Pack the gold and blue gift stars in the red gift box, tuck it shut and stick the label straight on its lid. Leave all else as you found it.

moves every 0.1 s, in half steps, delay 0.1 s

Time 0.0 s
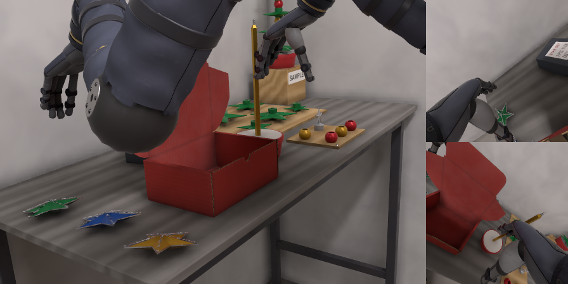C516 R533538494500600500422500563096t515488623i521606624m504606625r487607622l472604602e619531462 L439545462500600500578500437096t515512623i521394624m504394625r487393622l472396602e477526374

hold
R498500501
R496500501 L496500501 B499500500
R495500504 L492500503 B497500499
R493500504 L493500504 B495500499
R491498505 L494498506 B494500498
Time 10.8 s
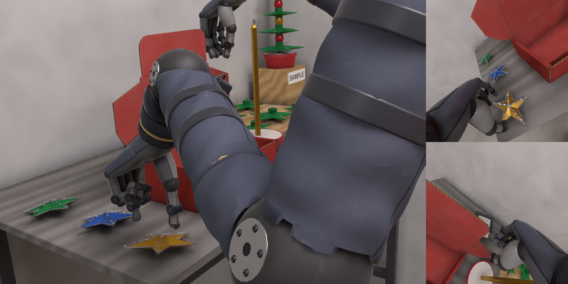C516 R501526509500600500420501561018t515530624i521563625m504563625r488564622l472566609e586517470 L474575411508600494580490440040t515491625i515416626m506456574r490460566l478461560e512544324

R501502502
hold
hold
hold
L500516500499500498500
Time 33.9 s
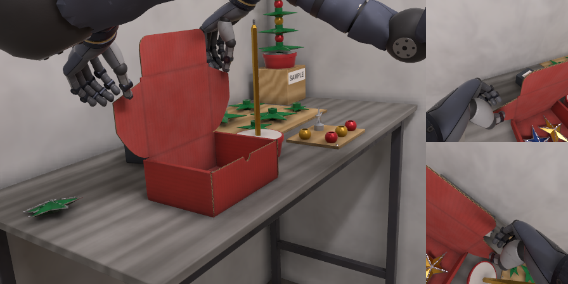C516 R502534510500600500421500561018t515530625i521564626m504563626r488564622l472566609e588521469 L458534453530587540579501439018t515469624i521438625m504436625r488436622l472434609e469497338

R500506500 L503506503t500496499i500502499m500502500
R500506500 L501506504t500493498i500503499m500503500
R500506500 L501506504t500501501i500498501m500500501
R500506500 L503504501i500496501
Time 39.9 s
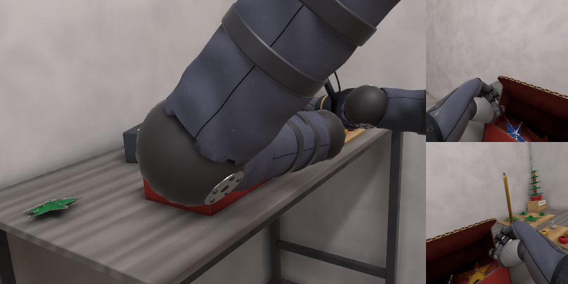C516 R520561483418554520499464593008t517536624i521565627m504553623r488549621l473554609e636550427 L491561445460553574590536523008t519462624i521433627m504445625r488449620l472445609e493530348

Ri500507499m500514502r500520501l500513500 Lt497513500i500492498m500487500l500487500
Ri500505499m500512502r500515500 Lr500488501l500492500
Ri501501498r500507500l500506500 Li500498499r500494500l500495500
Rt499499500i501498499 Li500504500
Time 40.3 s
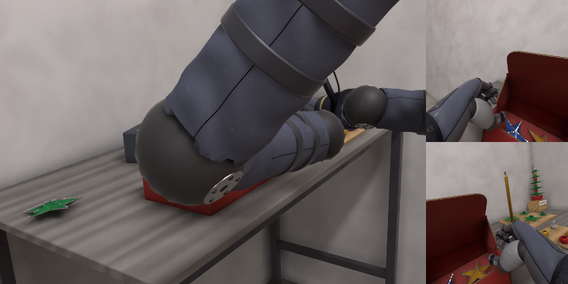C516 R519562482418554519498464593029t516526624i521572625m504567625r488568621l473568609e636550428 L491562445460554574591536522031t516474624i521425625m504432625r488433621l472432610e493530348

Ri500497500 Li500506501
Ri500496501 Lt499500500i500506501
R504500505 L496502495i500505500
R508500510i500496500 L493502492i500505499
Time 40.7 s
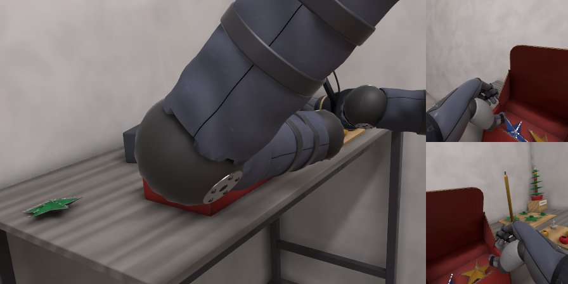C516 R520562483418554519498464593028t515525624i521570626m504568625r488568622l473571609e636550428 L490562445460554574590536522029t515475624i521430626m504432625r488432621l472430610e493530348

L496500493
Ri500499500 Li500501500
Ri500501500 Li500499500
hold
R504498499 L501498496i500499500
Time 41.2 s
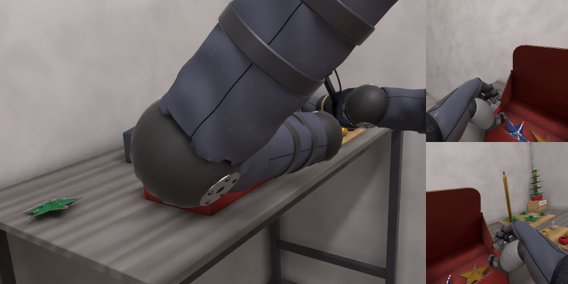C516 R520562484418554519498464593028t515525624i521568625m504568625r488568622l473571609e637550428 L490562444460554574591536522028t515475624i521432625m504432625r488432621l472430610e492530347

R518490496 L511482477e504508473
R532478493502500499500t500502500i500498500m500498500r500499500l500498500 L516466459497504499500t500496500i500503500m500504500r500503500l501505500e498506452
R539466489504500499500t500504500i500497500m500499500 L490460463490516497500t500495500i500504500m500505500r500504500e466476444
R539460489508498497500t500502500i500498500m500499500 L458462483482530496500i500504500m500505500l500506500e436442442
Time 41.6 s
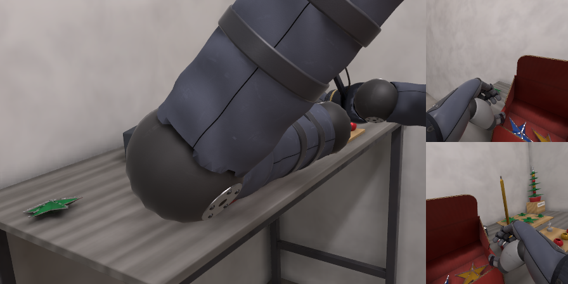C516 R527557482419554520498463593025t515527624i521567625m504567625r488568622l473569610e643548429 L491556437465557574592536516022t515472624i521434625m504435625r488434621l473433610e489529338

R529454492516498492500t500504499i500497499m500498499 L435468501477538493500t500496500i500504500m500505500r500504500l500506500e428422444
R518448496526498489500t500499500i500501500m500499500 L428472512476540491500t500496500i500504500m500505500r500504500l500506500e434414449
R512446498530496488500i500501500 L427474514476542491500t500496500i500504500m500505500r500504500e443410456
R512446498530496488500t500498501m500501501 L429474516477542493500t500496500i500504500m500504500r500504500e450410466
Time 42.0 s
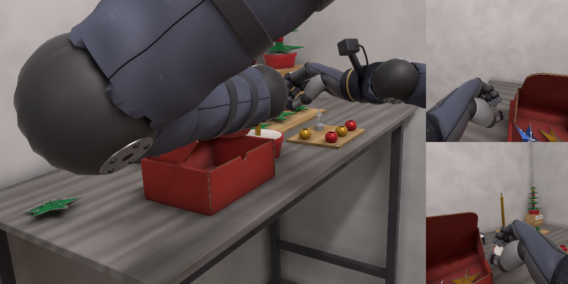C516 R532546481422556528493448585023t515528624i521566625m504566625r488567622l473569610e649546432 L477550439490571569593530482012t515467624i521439625m504441625r488439621l472440610e475511327

R510446499530496488500 L432478523477542493500t500496500i500504500r500504500
R508448497530496488500 L435486533474540492500t500497499i500501499
R503450495530496488500 L441498545474540492500t501491497i500505499m500503499
R499454490527496487500 L449506555476540491500t500498500i500501500m500501500e476422565
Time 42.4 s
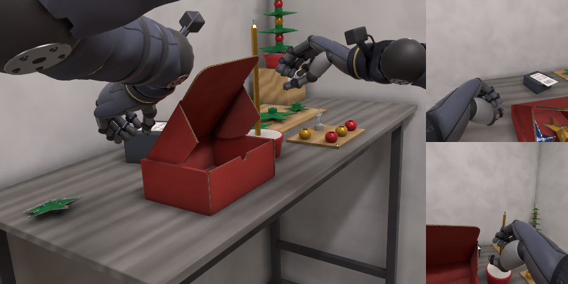C516 R533534481427556539485431571024t515527624i521566625m504566626r488567622l473569610e651544438 L464548445514583554584519449003t515461623i521443624m504444625r488443621l473441610e468494329

R496466489522498490500 L464508555481532494500t500494498i500503499m500502499e484430571
R492478488517498494500 L476508546486522496500t501490497i499505498m500503499e493442572
R491482486513498495500 L486512539488520496500t499503501i500499501m500499500e499440577
R491482486513498494500 L484512539489518498500e507434582
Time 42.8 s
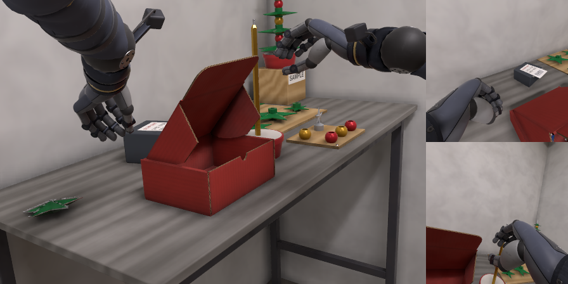C516 R532528478429554545479423560024t515527624i521566625m504566626r488567622l473569610e649544440 L459551455528588539572508431000t515456622i521445624m504446624r488443621l473441610e465480345

R483484482515498493500e484500510 L486516547489516499500e517454587
R475486477517498494500e477504506 L496520556491514499500t500503501e522500577
R471490472516498492500 L505526559491514499500e525548561
R467490465518496492500 L521536561493512498500e531570555
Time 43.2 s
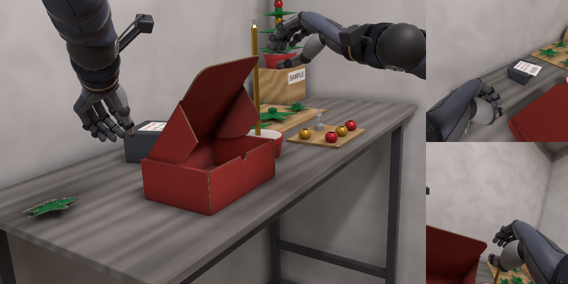C516 R527525474432552551474417550024t515527624i521566625m504566626r488567622l473569610e644545441 L458555466533590529563502423004t515462624i521444625m504444625r488443621l473441610e470479362

R457490455520496491500 L537546566
R450490452522496490500 L548546568
R450490452522498490500 L550540565500500500500
R455490456519498494500 L544534555
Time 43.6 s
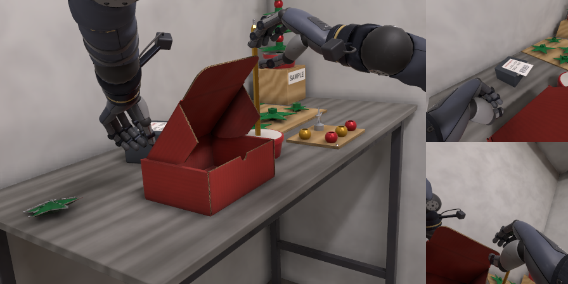C516 R517523464434548558467412535024t515527624i521566625m504566626r488567622l473569610e633548438 L467565481535590526561500421004t515463624i521444625m504444625r488443621l473441610e480491376

R464492464515496495500 L538526544
R477496476511498494500 L527516529
R490498489 L515508514
hold
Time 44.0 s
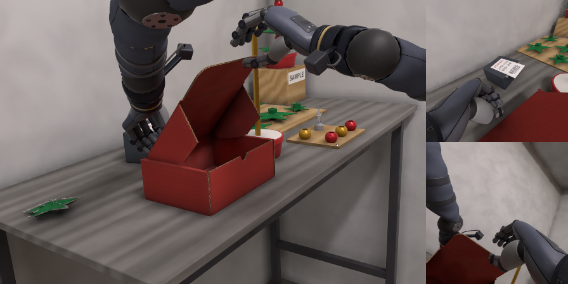C516 R512522458435546561463411528024t515527624i521566625m504566626r488567622l473569610e627549436 L473569488535590527561500421004t515463624i521444625m504444625r488443621l473441610e486495383

hold
hold
R492510509500498500500e501496515 L507498496
R482520517501496502500 L513500489500498500500
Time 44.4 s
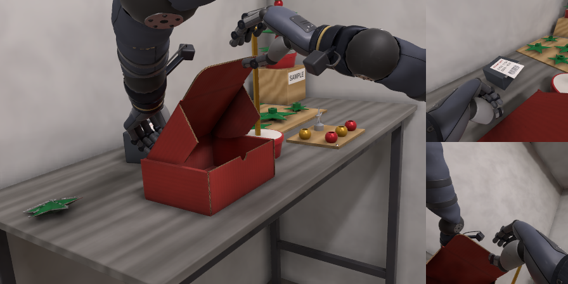C516 R511522459435546561463411527024t515527624i521566625m504566626r488567622l473569610e627549437 L474569487535590527561500421004t515463624i521444625m504444625r488443621l473441610e486494383

R479526518 Le490480497
R482526515498500501500 L503500497
R490516508
R497504503
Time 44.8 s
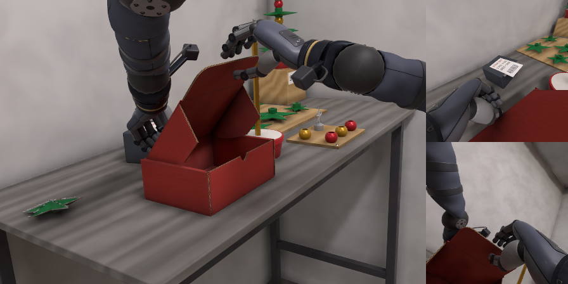C516 R507527462434545560464411527024t515527624i521566625m504566626r488567622l473569610e626549438 L475569486535590527562500421004t515462624i521444625m504444625r488443621l473441610e484491382

hold
Rt500505500i500496500m500495500r500496500l500495500
Rm500494500r500495500
Rt500505500i500495500m500494500r500495500l500494500
Rt500505500i500495500m500494499r500495500l500494500
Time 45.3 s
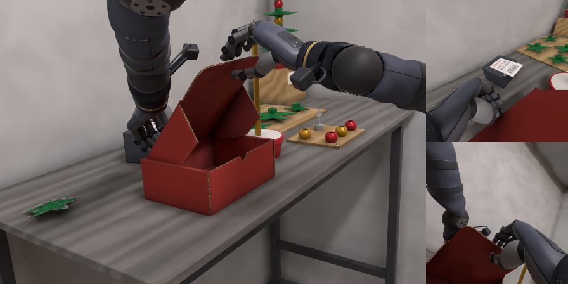C516 R507527462434545560464411527016t515531624i521563625m504562626r488563622l472565610e626549438 L475569486535590527562500421004t515462624i521444625m504444625r488443621l473441610e484491382

Rt500504500i500495500m500494500r500495500l500494500
Rt500504500i500495500m500494500r500495500l500494500
Rt500505500i500495500m500495500r500495500l500494500
Rt500505500i500495500m500495500r500495500l500495500
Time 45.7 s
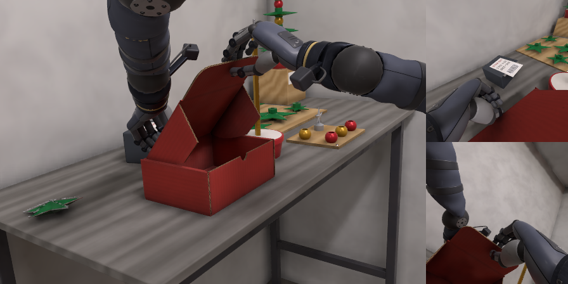C516 R507527462434545560464411527005t515536625i521557625m504555626r488557622l472557610e626549438 L475569486535590527562500421004t515462624i521444625m504444625r488443621l473441610e484491382

R502502499503500501500t500501500i500495500m500499499r500495500
R507514496507500508500t500504498i500499499m500498498r500499499l500496500
R512526492512500517500t501510496i499497498m500497498r500498499 Lt501501500
R512534492512500517500t501515494i499495497m501495498r500497499
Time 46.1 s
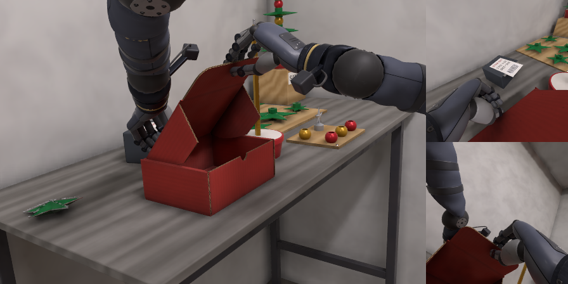C516 R508529462432540562468408524001t515538624i521553625m504554625r488555622l472552610e628549437 L475569486535590527562500421004t515462624i521444625m504444625r488443621l473441610e484491382

R508536493509500514500t501515495r500497499
R503540495504498507500i500494498r500496498l502498499
R499544498t502513496 Lt500504501
R496544501 Lt501507502
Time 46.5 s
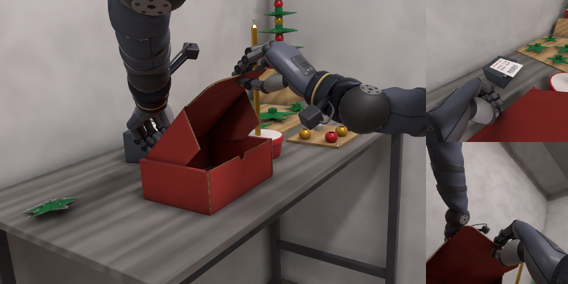C516 R511535460429530564476405517000t515540624i521554625m504554626r487555622l471552610e631549438 L475568486534590527562500421000t514457622i521444625m504444625r488443621l473441610e484491382

R493542504m500494497 Lt502510503
R488542508 Lt502513504
R484542510m500495498r501498499l502500500 Lt503516505
R482540510 Lt503519506
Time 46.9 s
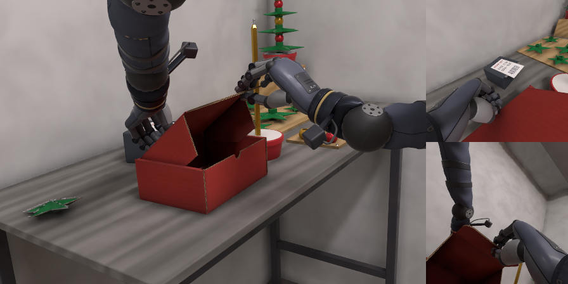C516 R511542460430530565476405517000t515540624i521554625m504554625r487554621l471549609e631549438 L474568486534590528562501422000t514453621i521443626m504443625r488443621l473441610e484491382

R484536510t501510496i500495498m500497499 Lt504520506
R489532506t500505498i500498499m500498499 Lt504521505
R491530505494500494500t500503499i500501500m500499500r499501500l499500500 Lt504522505
R491530505490500489500t500503499i500502500m500501500r499503500l499502500 Lt504523505
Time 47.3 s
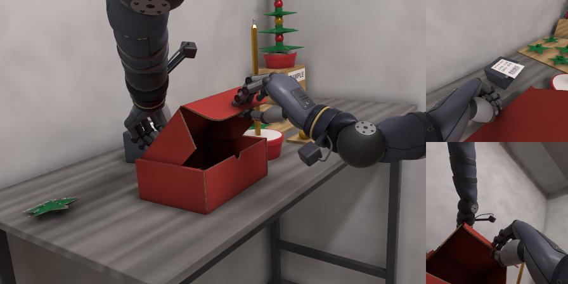C516 R510547460429529564476404517007t515534625i521555625m504556625r488553621l472550609e629549438 L474567486534590528562501422000t514455622i521443626m504444625r488443621l473441610e484491382

R490528508488500483500t500503499i500503500m500501500r499505500l499503500 Lt504524505
R490522508485498482500t500504498i500503499m500501499r500505500l499504500 Lt503525504
R492518509485500480500t500497497i500510499m501509499r500512501l500516500 Lt502524504
R494516506485500480500t500493498i500510499m501511500l500516500 Lt500517502
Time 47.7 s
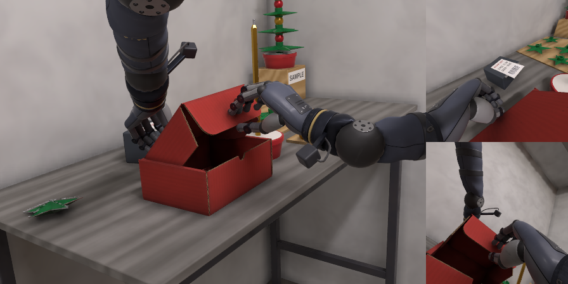C516 R509552461432542561466409525013t515532625i521561625m504559625r487558621l471554609e630549435 L474568486534590527562500422010t518469626i521443626m504444625r488443621l473441610e484491382

R497510503485500480500t500497500i500505500m500504500r500504501l501508500 Lt499510501
R513490489488500483500t500493501i500511500m500506500r501507500l500510500 Lt498506500
R530466477489500487500t500488501i499517500m500512500r501511500l500514500 Lt497504500
R533442478489500485500t500488500i499518499m500512500e518498496 Lt497501500
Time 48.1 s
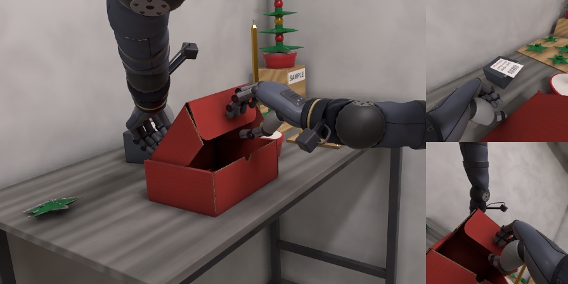C516 R511552460439556556454418534031t515524624i521573625m504569625r487569622l471571610e633550432 L474568486535590527562500422016t518474627i521443626m504444625r488443621l473441610e484491382

R526430483488500483500i500511500r500508500l502508500e499498509 Lt497498500
R516432486488500483500i500498501e485498511 Lt498495499
R511442488491500486500i501493501l501501500e478498510 Lt499492498
R506464492495500491500 Lt500491498
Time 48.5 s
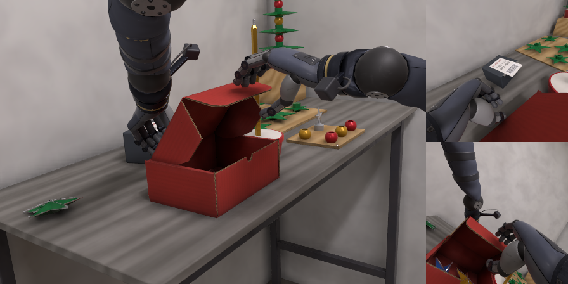C516 R516538456447568550445427541052t515515624i521584625m504579625r488579622l473582610e631549434 L475569486535590527562500421013t514471626i521443626m504444625r488443621l473441610e484491382

R503488497 Lt501493499
Ri500499500
hold
R500500500
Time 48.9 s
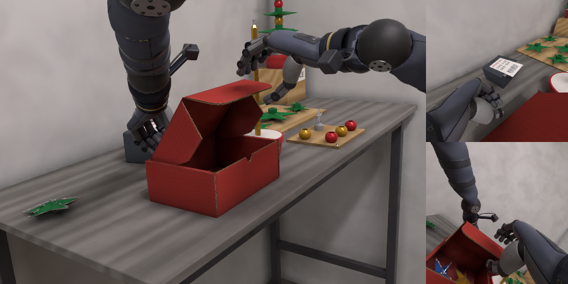C516 R517535455448570549443429542050t515514624i521579625m504579625r488580622l472582609e630549434 L475569486535590527562500421005t515463625i521443626m504444625r488443621l473441610e484491382

L500500500
R498496501 L502500499
R489478510494500496500 L508500491500498500500
R475462521490500489500 L512500485e486486490
R459464529487498481500e416486545 L509500489e490492491
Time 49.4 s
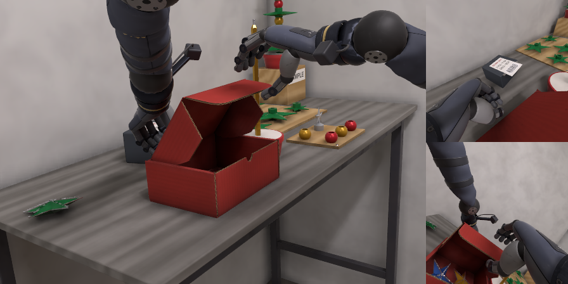C516 R514531457451574546441433544050t515514624i521579625m504579625r488580622l472582609e623549436 L477569485534590527562500422005t515463625i521443626m504444625r488443621l473441610e483489381

R450478534485498480500e414472565 Le496498495
R454498533486500484500e435472556
R467522526489500487500e462478538
R489550510491500486500e494492515
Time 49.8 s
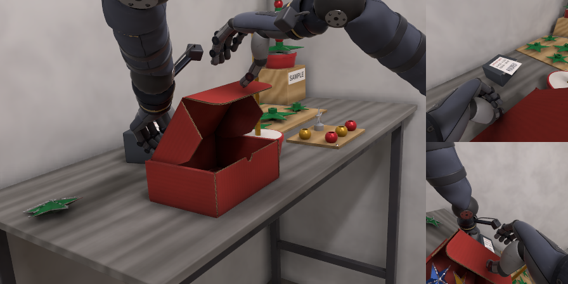C516 R505531464462584538432446550050t515514624i521579625m504579625r488580622l472582609e609544448 L477569484534590527563500422005t515463625i521443626m504444625r488443621l473441610e482489381

R506570498491500486500e514504497
R501564497489500485500e504502499
R490544508486500484500e484490516
R483534512489500485500e479488518
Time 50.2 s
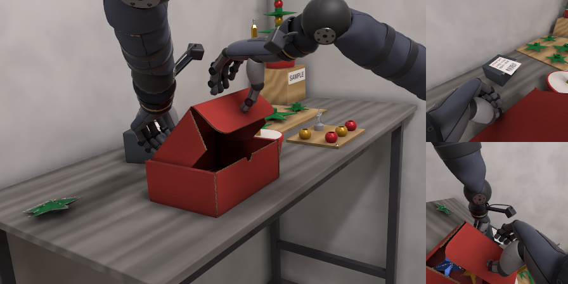C516 R505544464472591531427459554050t515515624i521579625m504579625r488580622l472582609e609543449 L477568484534590527563500422004t515462625i521443626m504444625r488443621l473441610e482489381

R487534511492500488500
R494532506
R499532503501500502500
R505532496508500510500t500500501e530516475
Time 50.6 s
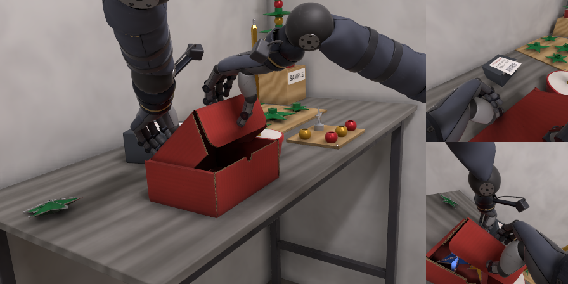C516 R503551465477593527425465556051t515513624i521580625m504579625r488580622l472582609e608543449 L477569484534590527562500422004t515462625i521443626m504444625r488443621l473441610e482489381

R510534492511500513500e542520467
R514536491511500515500t500502500
R512538492511500515500t500502500r500498500l500498500
R507526496t501506499i500497500m500498500r500495500l500494500 Lt499501500
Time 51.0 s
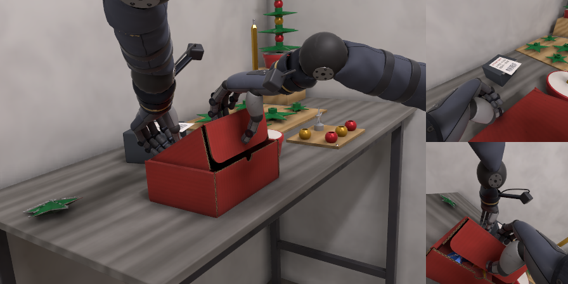C516 R505558463467588535429453552053t515512625i521580625m504580625r488579622l472581609e617547443 L477568484534590527563500422004t515462625i521443626m504444625r488443621l473441610e482489381

Rt501509499i500495500
hold
R500504500500500500500r500499500 Lt500502500
R500504500r500499500
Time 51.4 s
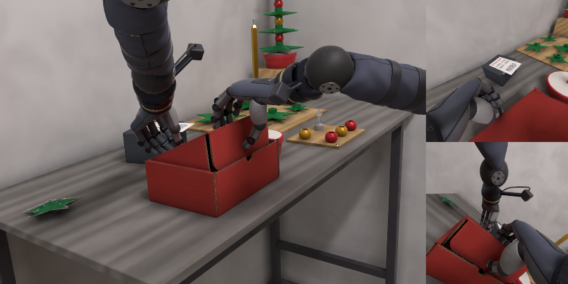C516 R506559463466587536430451552050t515514624i521579625m504579625r488576622l472576609e618547443 L477569484534590527563500422004t515462624i521443626m504444625r488443621l473441610e482489381

R502504499t500505500i500497500
R508508493493500492500t500501500i500499500m500499500
R515514489489500485500t500498500i500501500m500501500r500501500l500501500
R515522489492500490500t500497500i500501500m500502500r500502500l500503500
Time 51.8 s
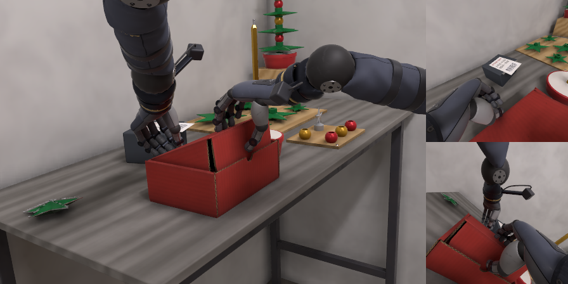C516 R507560462471590532427457554052t515513624i521581625m504581625r488576622l472576609e618547443 L477569484535590527562500422005t515463624i521443626m504444625r488443621l473441610e482489381

R511532490t500496500i500503500m500503500r500504500l500504500 Lt500499500
R508536493t500495500i500503500m500503500r500505500l500505500 Lt500499500
R506532494i500503500
R503528497m500502500
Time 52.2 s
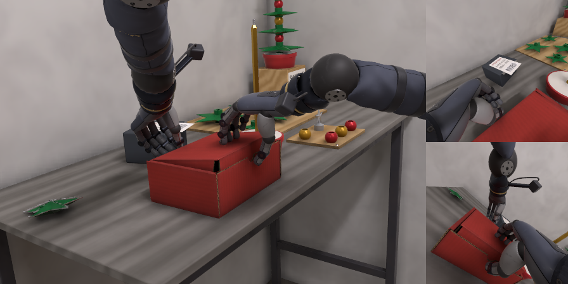C516 R510567460472591531427459554062t515508624i521585625m504585625r488581622l472582610e621548440 L477569484534590527562500422004t515463624i521443626m504444625r488443621l473441610e482489381

R500524500
R498516501
hold
hold
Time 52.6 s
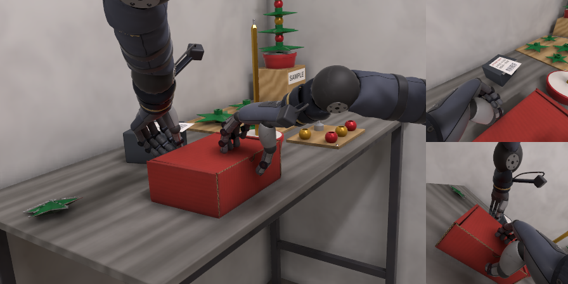C516 R510570460472591531427459554063t515508624i521586625m504586625r488581622l472582610e621548440 L477569484534590527562500422004t515463624i521443626m504444625r488443621l473441610e482489381

R500476500t500505500i500496500m500496500r500496500l500497500e494496513 L485472486
R499450504t500513500i500488500m500488500r500488500l500490500 L470446468501502502500t500505500i500496500m500495500r500496500l500496500
R491440522505498503500t500513500i500488500m500488500r500489500 L462436445500512506500i500495500r500495500l500495500
R483446544508496506500t500511500i500488500m500488500r500494500l500497500 L465440427497522510500i500496500
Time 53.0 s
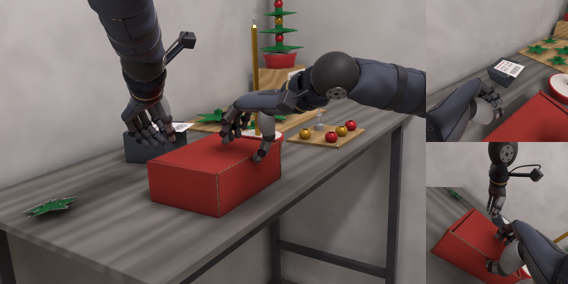C516 R509561462471590532427458553043t515518624i521576625m504576625r488572622l472574610e619547443 L472560477533591526560501420011t515466624i521440625m504440625r488440621l473438610e475482373

R476466567511494509500t501506499i500497499m500499499l500499500 L465448417496532512500
R470486586515492512500t500501500i500497500m500498500r500499500l500499500 L470458413496540514500
R468496591515490514500t500503500i500497500m500499500e501478546 L477468413497544516500
R470496591515490514500t501512498i499492499m500495500e498478543 L482476415496544518500
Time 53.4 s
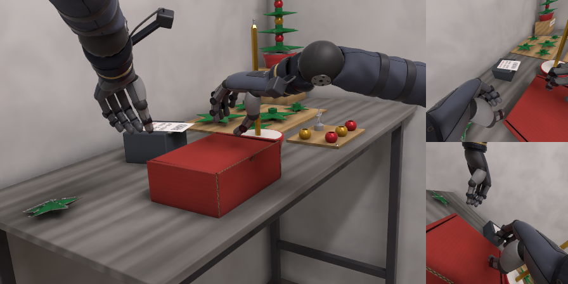C516 R502556480462584539428447544033t515523624i521570625m504572625r488570622l472572610e618543453 L465550458528595515536504407014t515467624i521439625m504439625r488438621l472436610e467479353

R469496589515492514500t500502500i500499500m500499500e493480534 L490486421496544518500
R469498589516492516500t500498500m500499500e486482528 L498496425496546518500
R470498591518492515500t499494501 L503504429496546518500
R469500589517492513500 L505506433495544516500
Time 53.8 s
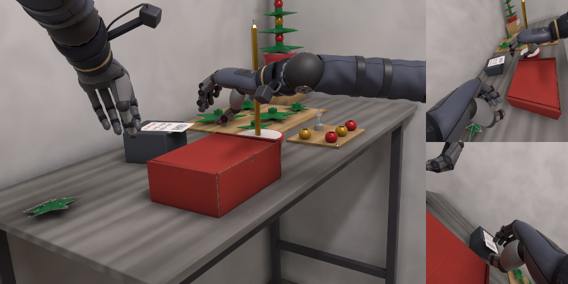C516 R495555500451574546431435532029t515525624i521569625m504570625r488569622l472572610e615538459 L463549441517598505502504400014t515467624i521439625m504439625r488438621l472436610e465480340

R465508584515492512500 L504504437495542516500e497498461
R464520575512494511500 L504504444496538514500e498496469
R471532550506496506500 L503504465496522508500
R477536525 L500502487499508503500
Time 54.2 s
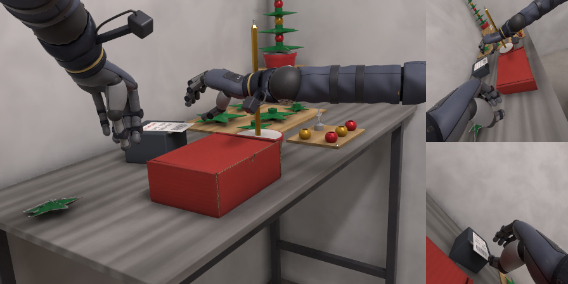C516 R487559516444567549435428524030t515524624i521569625m504569625r488569622l472572610e603538457 L464550430507600499476500403014t515467624i521439625m504439625r488438621l472436610e464479333

R486526509
L500500500
L502500499
R500500500
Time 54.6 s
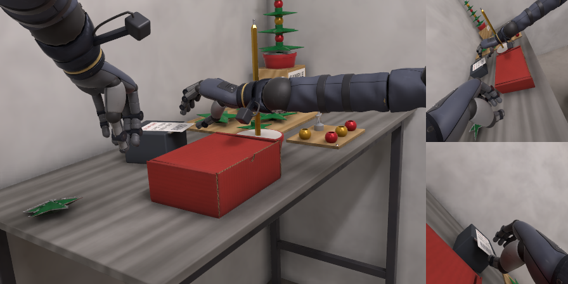C516 R485562517444567549435428524030t515524624i521569625m504569625r488569622l472572610e599538453 L464550429507600499475500403014t515467624i521439625m504439625r488438621l472436610e465479332

hold
hold
R489510510
R478522522
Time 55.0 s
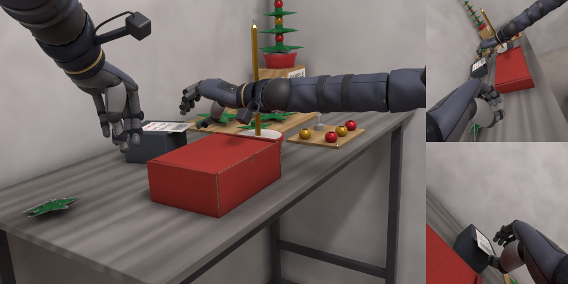C516 R484563518444567549435428524030t515524624i521569625m504569625r488569622l472572610e596538452 L464550429507600499475500403014t515467624i521439625m504439625r488438621l472436610e465479332

R474528524
R476526517501500497500
R485516507
R496504501500500500500
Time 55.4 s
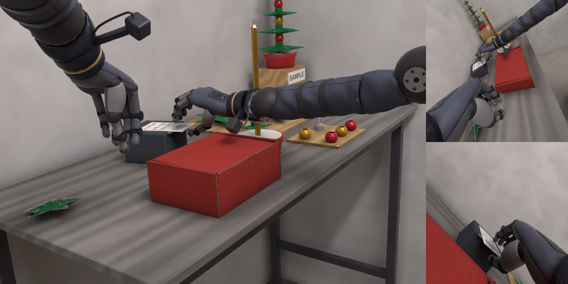C516 R479568522445567550434428523030t515524624i521569625m504569625r488569622l472572610e583534447 L464550429507600499475500403014t515467624i521439625m504439625r488438621l472436610e465479332

hold
R503498501t500504500i500496500m500496500r500495500l500496500
Rt500505500i500495500l500495500
Ri500495500m500496500r500494500l501494500
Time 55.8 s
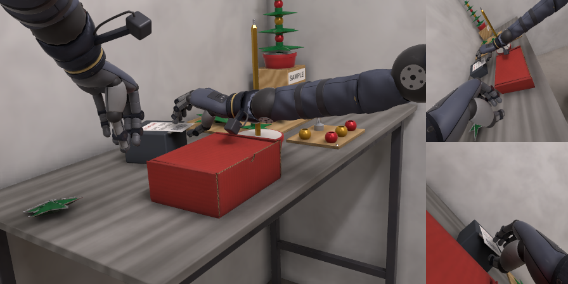C516 R480568522444567549434428523024t515527624i521566625m504566625r488566622l472569610e583534447 L464550429507600499475500403014t515467624i521439625m504439625r488438621l472436610e465479332

Rt500504500i500495500m500496500r500494500l501494500
Rt500504500i500495500m500496500r500494500l500494500
Ri500495500m500496500r500494500l500494500
Rt500504500i500495500m500496500r500494500l500494500
